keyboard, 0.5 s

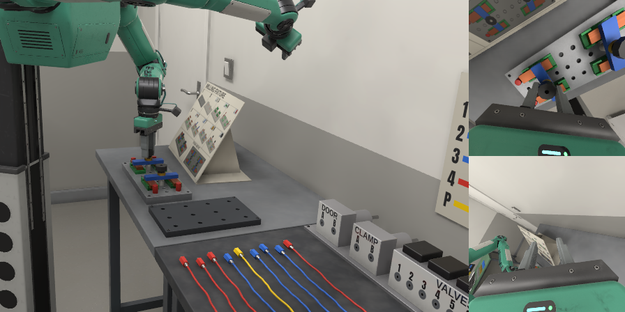R 121 100 1326, 11 48 87, 77 51 -38, 40. L -254 467 1542, -1 100 1, -30 0 -95, 35. Base. Camera 549, 2 29 96, 100 -6 0

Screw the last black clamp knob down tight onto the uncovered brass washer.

L> k1 e59 x11
